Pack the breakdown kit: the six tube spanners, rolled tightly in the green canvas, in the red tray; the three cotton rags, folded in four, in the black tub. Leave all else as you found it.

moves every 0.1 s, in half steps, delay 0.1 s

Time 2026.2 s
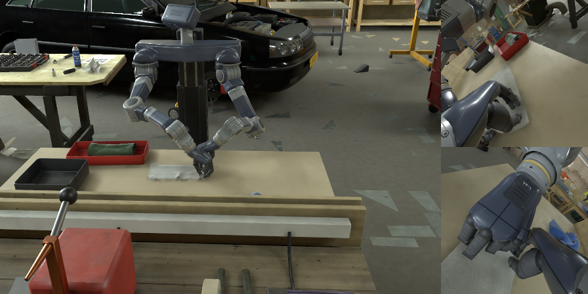C525 R479734663495600501600505494002t516540621i523558624m506557624r490540559l479540554e402678717 L480734685490599500599510494012t515466624i523439626m506438625r490460566l479461560e541713744

Rt501508498m500494498r500501498l500501498 Lt500508502
R496502502t502517494i499490497m499490496 Lt500508502
R492504503t502518493i499489496m499489495r500501499l500501499
R489504503t502519492i498488496r500501499
R487504502m499489495l500501499
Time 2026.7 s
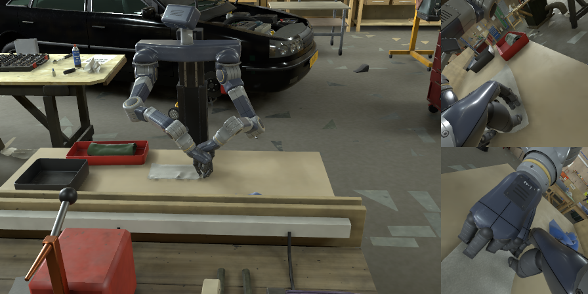C525 R479734663495600500600505494002t516540622i524557625m506556625r490541557l478541552e401678717 L480734685490599500599510494015t514468624i523439626m506438625r490460566l479461560e541713744

Rr500502499
R496506502i498487495m499489495 Lt501507501
Rt502520492
Rm500489494
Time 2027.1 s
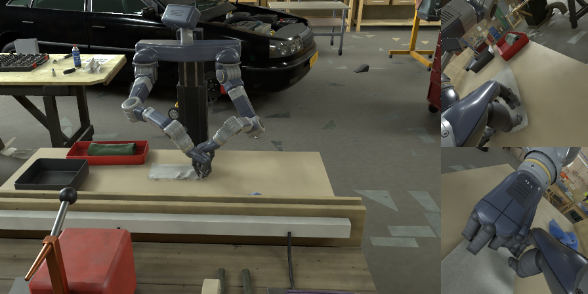C525 R478734663496600500600504494002t516540623i523557625m506556625r490543556l478542551e401678717 L480734685490599500599510494015t514469624i523439626m506438625r490460566l479461560e541713744

hold
Rm500488494
R497504503
Lt502506502
Rm498488494
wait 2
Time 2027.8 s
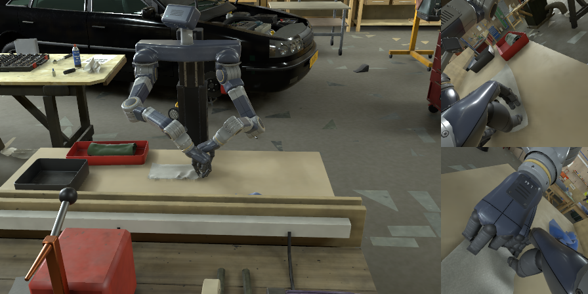C525 R478734663495600500600505494002t516540623i524557625m507556625r490543556l478542551e401678717 L480734685490599500599510494015t515468625i523439626m506438625r490460566l479461560e541713744

hold
R497502500 L500504503t501506501
R496500502 L502500504
R497496503i498486495 L503496503
R497492503 L503490503t502504500
R497490503t501521491 L502488504t502502500
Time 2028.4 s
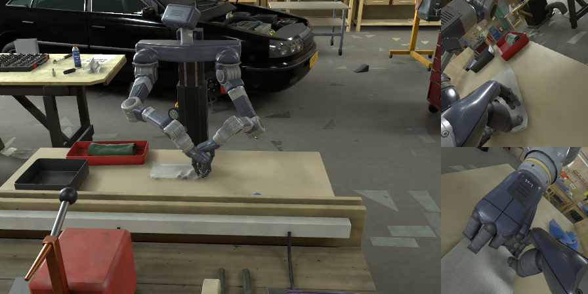C525 R477734663495600501600505494002t517539623i524557626m507556625r490543556l478542551e400678717 L480733685490599500599510494018t515472625i523439626m506438625r490460566l479461560e541713744

R497488503m498487494 L500486506t501498499
R499488504 L499486504t499496499
R499488504i496487495 L500486503t499496499
R497488503 L500488503t499497500
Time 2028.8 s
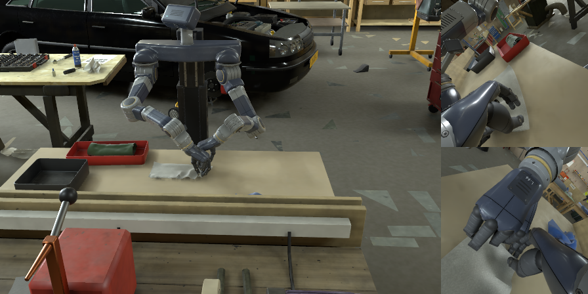C525 R477732663495600501600505494001t517539623i525556625m506555625r490543556l478542551e399677717 L481730686490599500599510494017t516471625i523439626m506438625r490460566l479461560e541712744

R497488503t501523491 L500488503
R497490503 L499488504
R497490503t502523490i498486494 L499488504
Rm500487493 L500492503
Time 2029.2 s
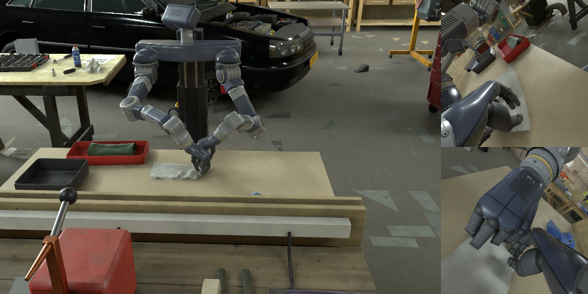C525 R477730663495600501600505493001t516539624i523556626m506555626r490543556l478542551e399676717 L481728686490599500599510494015t515469625i523439626m506438625r490460566l479461560e542712743

R499494504 L500494503
Rt501523490
R499498501
hold
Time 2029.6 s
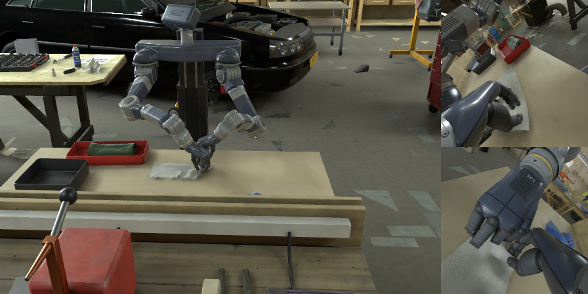C525 R477729664495600501600505494001t517539624i525556626m509555626r490543556l478542551e398676716 L481727686490599500599510494015t515468625i523439626m506438625r490460566l479461560e542712743

hold
hold
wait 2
R499496504501500499500 L503500500500500506500t500508500i500492500m500492500
R499492504504500498500 L504500498500500511500t500512500i500487500m500487500
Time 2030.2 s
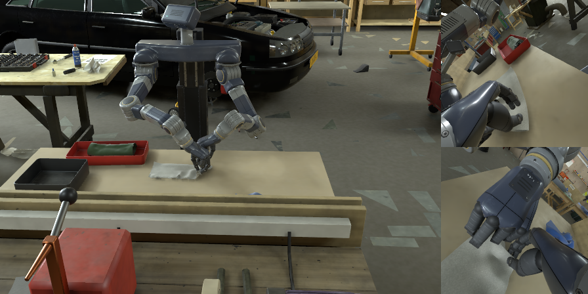C525 R477729664495600501600505494001t517539624i525556626m509555626r490543556l478542551e399676716 L481727686488599501599512494018t515470625i523437626m507436625r490460566l479461560e542712743

R497488503507500498500 L507500498501500514500
R497486503508500497500 L510502498502500518500
R497486503508500497500 L511502497502500521500m500499500
R497484503508500497500 L510502498499500521500
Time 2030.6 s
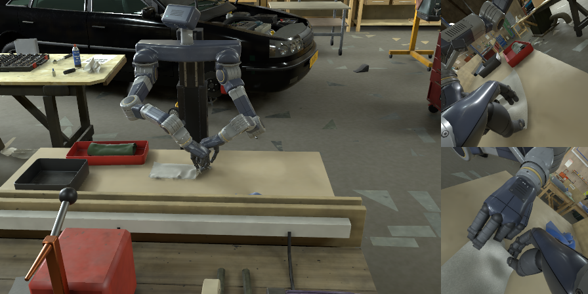C525 R477726664497600507600503494001t517539624i525555626m509555626r490543556l478542551e400675716 L483727685475597502597525494039t515480625i523426626m507425625r490460566l479461560e541714746

R497484503510500498500 L510502498499500521500
R497486503510500498500 L510502498501500520500
R497486503508500497500 L510502498501500520500
R494486503508500497500 L510504498501500520500
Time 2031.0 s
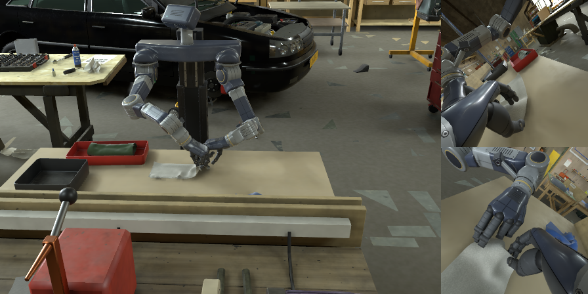C525 R476723664499599514600502494001t517539624i525555625m509555626r490543556l478542551e402674716 L485728684460592502591540494039t515480625i523426626m507426625r490460566l479461560e540716749

R497486503508500497500 L508502497502500518500
R499488504508500497500 L508502497501500517500
R497490503507500498500 L506502500501500514500
R497492503 L503500500500500508500
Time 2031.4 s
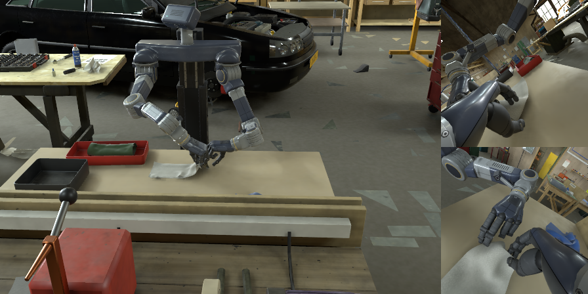C525 R476721665501598520600500494001t517539624i525555625m509555626r490543556l478542551e404673715 L486728683448586503585552495039t515480625i523426626m507426625r490460566l479461560e539717750

hold
hold
hold
hold
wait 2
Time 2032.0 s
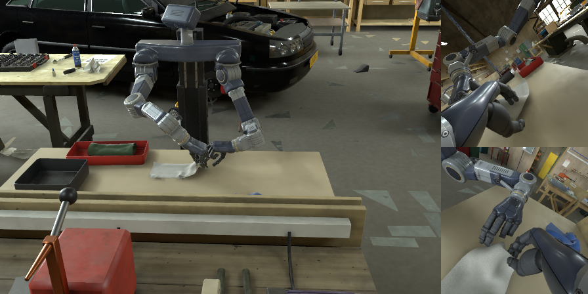C525 R476721665501598520600500494001t517539624i525555625m509555626r490543556l478542551e404672715 L486728683447585503585553495039t515480625i523426626m507426625r490460566l479461560e539717750

hold
L502498507
L506496511501498499500
L511496515501494499500
L512494517500494497500
L512494519500494497500
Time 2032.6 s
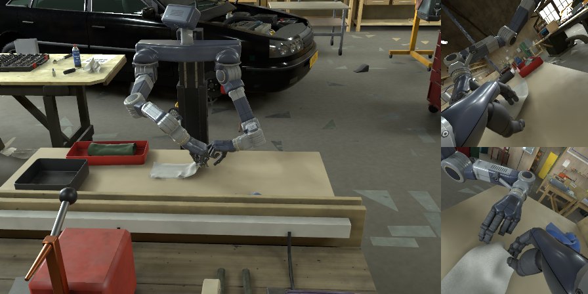C525 R476721665501598520600500494001t517539624i525555625m509555626r490543556l478542551e404672715 L488728685448585502585552497039t515480625i523426626m507426625r490460566l479461560e539719753

L511494518500494497500
L512494517500494497500
L511494515e506502514
L508496512500498500500
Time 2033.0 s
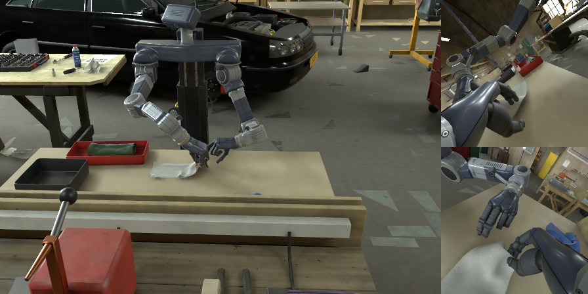C525 R476721665501598520600500494001t517539624i525555625m509555626r490543556l478542551e404672715 L491727689450586499586550501039t515480625i523426626m507426625r490460566l479461560e539721758

L503498508500498500500
L500498506
hold
hold
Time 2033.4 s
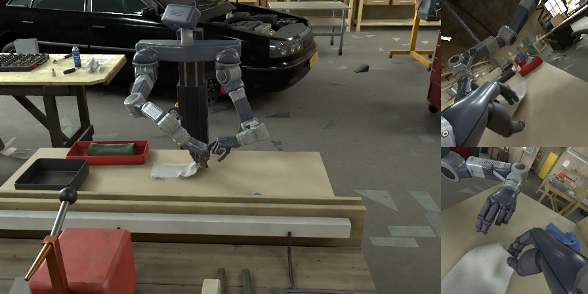C525 R476721665501598520600500494001t517539624i525555625m509555626r490543556l478542551e405672715 L492727690450586499586550502039t515480625i523426626m507426625r490460566l479461560e539721759

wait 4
R500502503 L496496502500498494500
R501506501496500499500 L494492503501498487500
R504510501493500499500 L492490503501500482500
R504514501492500500500 L490488502501500479500
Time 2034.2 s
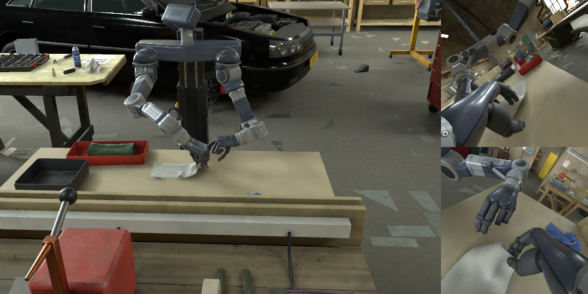C525 R477722664501598518600500494001t517539624i525555625m509555626r490543556l478542551e404673715 L492726690455589499589545503039t515480625i523426626m507426625r490460566l479461560e540720757

R504516501492500500500 L490488502499500477500
R504514501492500500500 L490488502501500479500
R507512501492500500500 L489488500499500480500
R508514500494500500500 L489488500499500483500
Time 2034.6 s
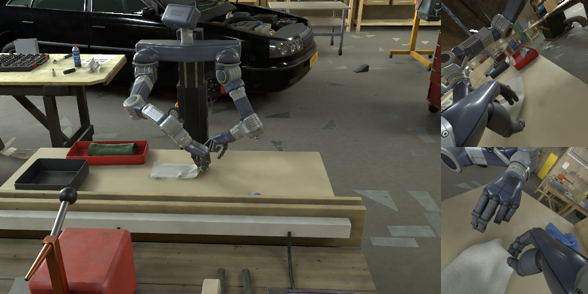C525 R478725664501599512600500494001t517539624i525555625m509555626r490543556l478542551e403675716 L491724690470595499595530503039t515480625i523426626m507426625r490460566l479461560e542717753

R510514501494500500500 L489488498501500484500
R510512501e504496501 L488488495501500487500
R507510501497500500500e508498500 L487488496500500489500
R506508500496500499500e508504500 L490492496500500489500
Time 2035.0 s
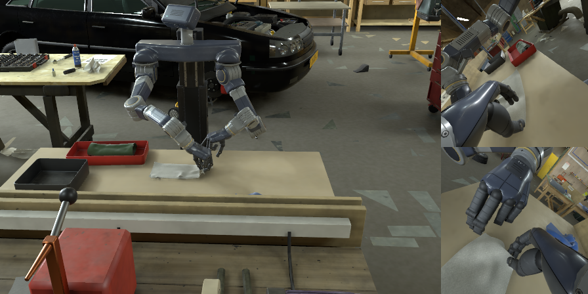C525 R480728663500600509600500494001t517539624i525555625m509555626r490543556l478542551e405676716 L489721689481598500598519503039t515480625i523426626m507426625r490460566l479461560e543714748

R506508503 L491494498500500492500
R504506501 L493496499
L497496500500500497500
hold
